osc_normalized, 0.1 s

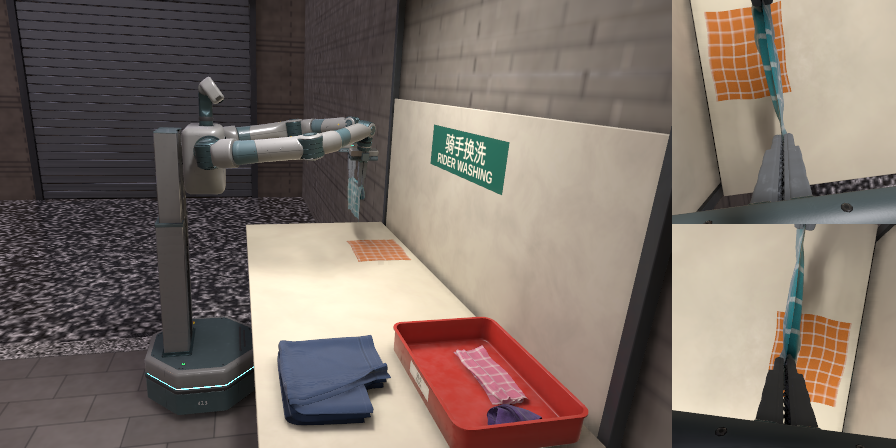R 758 -149 320, -1 12 -99, 100 -1 -1, 3. L 760 43 320, -1 -12 -99, -100 1 0, 3. Base. Camera 177 -2250 775, 21 93 -29, 98 -21 4

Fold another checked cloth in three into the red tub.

[0.000, 0.000, 0.000, 0.000, 0.000, 0.000, 0.98, 0.000, 0.000, 0.000, 0.000, 0.000, 0.000, 0.94, 0.000, -0.077, 0.001]
